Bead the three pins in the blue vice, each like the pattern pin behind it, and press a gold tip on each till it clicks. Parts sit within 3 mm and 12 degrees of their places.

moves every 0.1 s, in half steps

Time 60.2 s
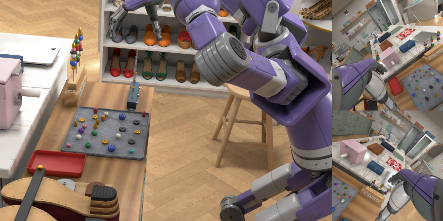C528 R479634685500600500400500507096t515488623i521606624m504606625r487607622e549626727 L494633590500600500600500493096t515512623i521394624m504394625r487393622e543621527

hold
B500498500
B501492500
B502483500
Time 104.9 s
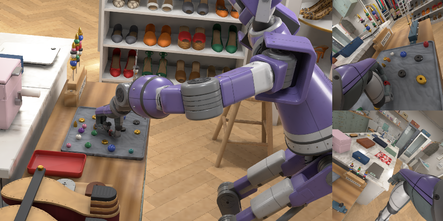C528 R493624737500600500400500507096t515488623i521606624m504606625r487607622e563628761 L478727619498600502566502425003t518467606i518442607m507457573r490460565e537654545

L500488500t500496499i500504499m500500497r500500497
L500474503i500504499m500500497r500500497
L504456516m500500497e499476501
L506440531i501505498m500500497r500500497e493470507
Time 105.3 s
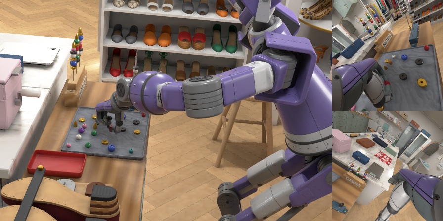C528 R493624736500600500400500507096t515488623i521606624m504606625r487607622e563628761 L478722620498600502566503425002t518467606i518442608m507457569r490460561e537651545

L508438554m500500497e482472521
L513438575e472470534
L513444583500498500500m500499498r500499498e467468541
L514450585e465472549
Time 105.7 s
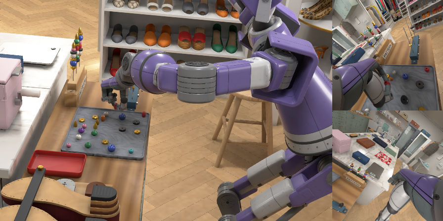C528 R493624737500600500400500507096t515488623i521606624m504606625r487607622e563628761 L480709634498600502566502425002t518467606i518442608m507456566r490459559e532645551

L514450585e465472555
L517448588e467466558
L516448586
L516448586
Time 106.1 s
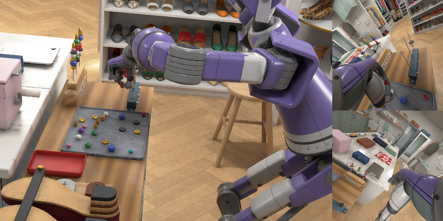C528 R493624737500600500400500507096t515488623i521606624m504606625r487607622e563628761 L483698653498600502566502425002t518467606i518442608m507456565r490459558e525638563

L514448585501498501500
L514450585
L516452586e484462575
L516456589
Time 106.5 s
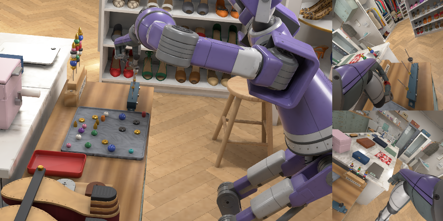C528 R493624737500600500400500507096t515488623i521606624m504606625r487607622e563628761 L487688671498600502567503426002t518467606i518442608m507456565r490459558e520632578

L514464593
L516474598500498500500
L517486599
L517496596e499496595
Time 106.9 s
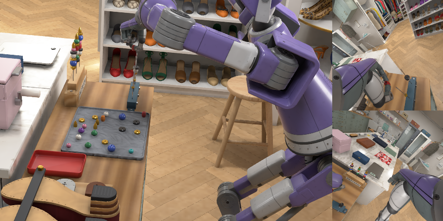C528 R493624737500600500400500507096t515488623i521606624m504606625r487607622e563628761 L490682691498600502568502426002t518467606i518442608m507456565r490459558e518628597

L514506579e503498579
L511510559
L507516535
L503516514
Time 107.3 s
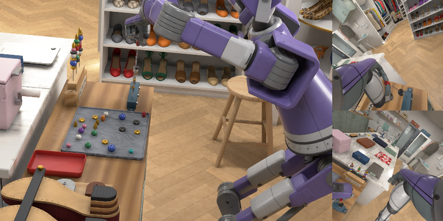C528 R493624737500600500400500507096t515488623i521606624m504606625r487607622e563628761 L492684705498600502568503426002t518467606i518442608m507456565r490459558e519629611

L500512503
L500508500
hold
hold
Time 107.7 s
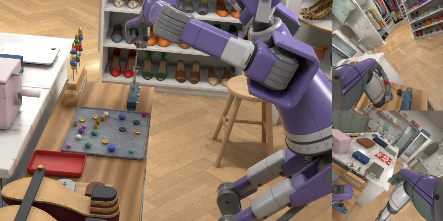C528 R493624737500600500400500507096t515488623i521606624m504606625r487607622e563628761 L493686705498600502568503426002t518467606i518442608m507456565r490459558e518630611

hold
L499500501
L499502501
L499506501
L499508501
L499508501
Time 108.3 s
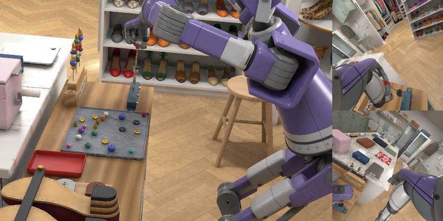C528 R493624737500600500400500507096t515488623i521606624m504606625r487607622e563628761 L492687705498600502568503426002t518467606i518442608m507456565r490459558e518631611

L500508500
L501506501
L501506501
L500508500
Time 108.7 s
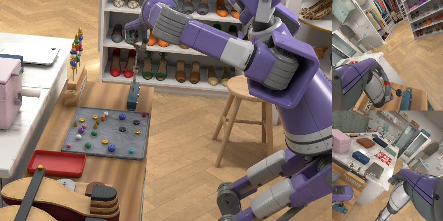C528 R493624737500600500400500507096t515488623i521606624m504606625r487607622e563628761 L492688706498600502568503426002t518467606i518442608m507456565r490459558e518632612

L500510500
L500512500
L500512500
L500512500
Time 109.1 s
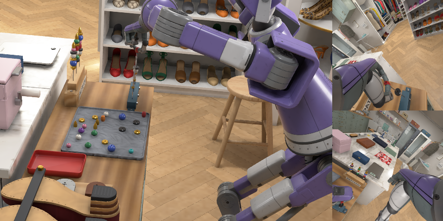C528 R493624737500600500400500507096t515488623i521606624m504606625r487607622e563628761 L492690705498600502568503426002t518467606i518442608m507456565r490459558e518633612

L500512500
L500512500
L500510500
L500510500
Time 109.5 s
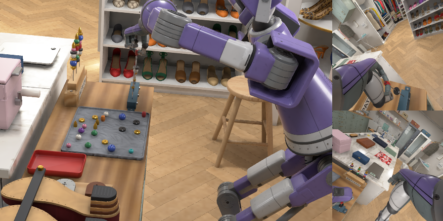C528 R493624737500600500400500507096t515488623i521606624m504606625r487607622e563628761 L492693705498600502568503426002t518467606i518442608m507456565r490459558e517634612

L500512500
L500512500e501496504
L500510500e501496501
L500510500
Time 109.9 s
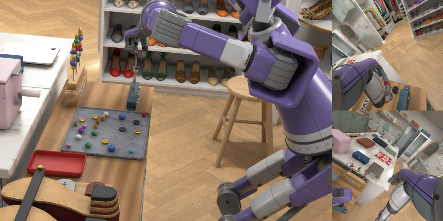C528 R493624737500600500400500507096t515488623i521606624m504606625r487607622e563628761 L492695705498600502568503426002t518467606i518442608m507456565r490459558e517634612

L500512500
L500512500
L500512500
L500508500
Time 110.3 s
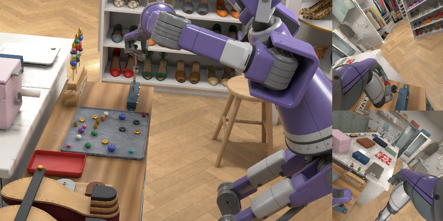C528 R493624737500600500400500507096t515488623i521606624m504606625r487607622e563628761 L492698705498600502568503426002t518467606i518442608m507456565r490459558e517636612

hold
hold
L500496500t500498499i501504498m500500499r500499500
L500490500t500499499i500501499
L500474500t500501500i500499500m500500501r500501500
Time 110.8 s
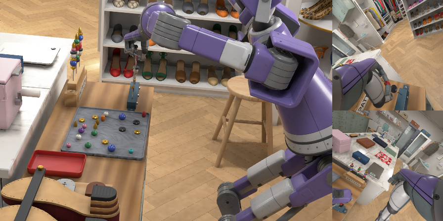C528 R493624737500600500400500507096t515488623i521606624m504606625r487607622e563628761 L492697705498600502568503426003t518467606i519442608m507456565r490458557e517636612

L497458494t500502500i500499500m500500501r500501500
L489444472500498500500t500503500i500498500
L477444446t500503500i500498500
L469462421500496500500t500504500i499494500m500500502r500500502e501480425
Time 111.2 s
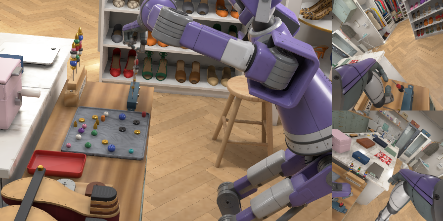C528 R493624737500600500400500507096t515488623i521606624m504606625r487607622e563628761 L490687700498600502568503427007t518470606i518440608m507456566r490459558e517631606

L462484405500494500500t500501500i499495499m500501505r500501505e503488415
L460498401501494501500m500500506r500501506e506496412
L458504398501494501500m500500505r500501505
L459510400500494500500m499500503r500500503
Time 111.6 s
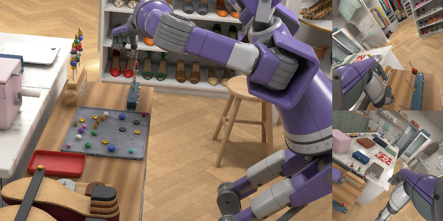C528 R493624737500600500400500507096t515488623i521606624m504606625r487607622e563628761 L482685679496600503571505430010t518471606i517435608m507456572r490460564e519630587

L460516401500494500500m499500502r500500502
L460528401500494500500e517520424
L462534405501494501500m500500501r500500501e520522429
L460540404501494501500i500501500e521526434
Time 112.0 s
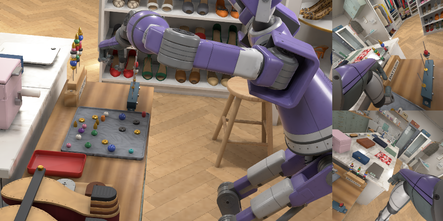C528 R493624737500600500400500507096t515488623i521606624m504606625r487607622e563628761 L473690658496600504574506433010t518471606i517435608m506456574r490460566e522635571

L462540405501492501500e523530438
L463540407500492503500e523526446
L463542407499494501500
L462540408501494501500
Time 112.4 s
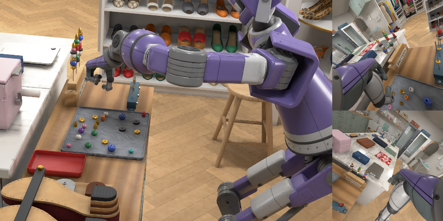C528 R493624737500600500400500507096t515488623i521606624m504606625r487607622e563628761 L465699638494600504577507437010t518471606i518435608m506457574r490460566e527641559

L462542405501492501500
L463540407501494501500e523526463
L462540408501494501500e521520470
L460540407501494501500
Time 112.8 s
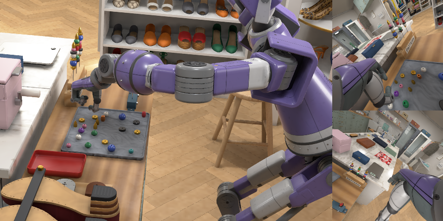C528 R493624737500600500400500507096t515488623i521606624m504606625r487607622e563628761 L457708618493600505580508441010t518471606i518435608m506457574r490460566e532647550

L463538409501494501500
L467544414500494500500
L472540429499496501500
L480536452
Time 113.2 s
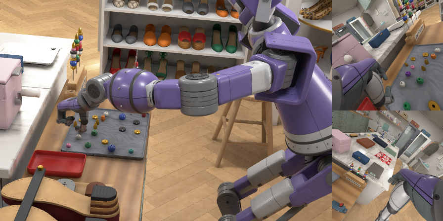C528 R493624736500600500400500507096t515488623i521606624m504606625r487607622e563628761 L450716601493600505582509444010t518471606i518435608m506457574r490460566e535653547

L489534472
L496526487
L499516496
hold
